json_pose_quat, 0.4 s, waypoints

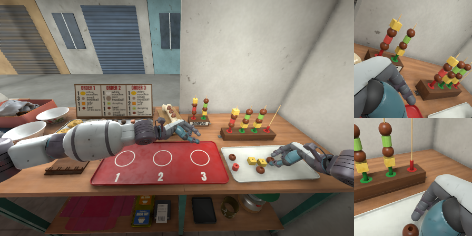R 668 -374 39, 25 43 -86, 87 -50 0, 23, tips 21 28 153, 22 88 154, 8 55 92. L 680 -5 106, -7 -89 -44, -100 6 3, 16, tips 21 -32 153, 23 -83 155, 8 -54 92. Base. Head 10 34. Camera 241 15 508, 82 14 -56, 17 -98 0
{"right": {"position": [0.668, -0.374, 0.039], "rotation": [0.129, -0.836, -0.482, -0.227], "gripper": 0.023, "thumb": [0.021, 0.028, 0.153], "index": [0.022, 0.088, 0.154], "middle": [0.008, 0.055, 0.092]}, "left": {"position": [0.680, -0.005, 0.106], "rotation": [0.392, 0.586, -0.615, 0.353], "gripper": 0.016, "thumb": [0.021, -0.032, 0.153], "index": [0.023, -0.083, 0.155], "middle": [0.008, -0.054, 0.092]}, "base": [0.000, 0.000, 0.000], "head": [0.174, 0.592]}

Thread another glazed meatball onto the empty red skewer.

{"right": {"position": [0.670, -0.373, 0.031], "rotation": [0.127, -0.840, -0.476, -0.227], "gripper": 0.017, "thumb": [0.021, 0.032, 0.153], "index": [0.022, 0.082, 0.155], "middle": [0.008, 0.055, 0.093]}, "left": {"position": [0.681, -0.005, 0.107], "thumb": [0.021, -0.033, 0.153], "index": [0.023, -0.082, 0.155]}, "base": [-0.001, 0.000, 0.000]}
